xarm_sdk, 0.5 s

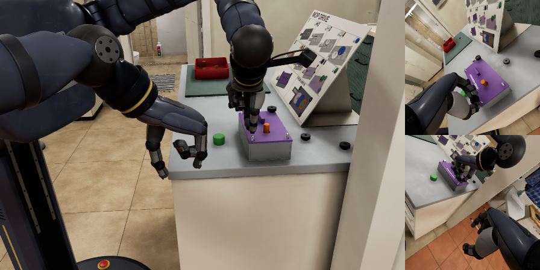R 451 -107 1006, 0 0 -100, 69 72 0, 27, tips 15 17 124, 15 75 125, 6 43 74, -10 41 66, -21 39 59. L 509 149 972, 0 0 -100, 31 -95 0, 15, tips 16 -31 124, 24 -61 125, 6 -62 125, -10 -42 56, -22 -42 51. Base. Camera 656 -509 1286, -34 83 -45, 93 36 -4
right.set_servo_cartesian([451.5, -106.9, 1005.9, 179.9, 0.2, 136.1])
right.set_gripper_position(237)
right.move_thumb(15.3, 17.5, 124.4)
right.move_index(15.2, 75.4, 125.2)
right.move_middle(6.5, 43.1, 73.7)
right.move_ring(-9.8, 40.6, 65.6)
right.move_little(-21.5, 39.3, 59.4)
left.set_servo_cartesian([509.0, 149.2, 972.1, 179.8, 0.1, 18.1])
left.set_gripper_position(133)
left.move_thumb(15.8, -31.4, 124.0)
left.move_index(23.7, -61.1, 125.2)
left.move_middle(6.2, -61.7, 125.0)
left.move_ring(-10.5, -42.3, 55.8)
left.move_little(-22.2, -41.6, 50.7)
base.move(0.0, 0.0, 0.0)

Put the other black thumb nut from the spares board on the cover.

right.set_servo_cartesian([451.5, -106.7, 1005.9, 179.9, 0.2, 136.1])
right.set_gripper_position(235)
right.move_thumb(15.2, 17.6, 124.4)
right.move_index(15.2, 75.2, 125.2)
right.move_middle(6.5, 43.4, 73.5)
right.move_little(-21.1, 38.5, 58.9)
left.set_servo_cartesian([513.5, 148.0, 961.2, 179.8, 0.1, 18.1])
left.set_gripper_position(3)
left.move_thumb(16.8, -47.5, 118.8)
left.move_index(22.0, -53.0, 122.6)
left.move_middle(5.8, -53.1, 121.2)
left.move_ring(-10.7, -42.6, 55.6)
left.move_little(-21.8, -41.5, 50.6)
